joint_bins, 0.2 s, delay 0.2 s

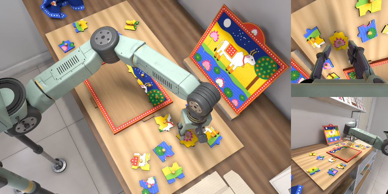R joints -11 103 84 84 77 97 35, 705 -300 900, 0 0 -100, -94 34 0, 50. Torso joints 593. Base. Camera 406 -505 1764, 24 41 -88, 87 -50 0

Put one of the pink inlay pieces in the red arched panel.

128 124 132 130 132 124 127 51 128 128 128 128
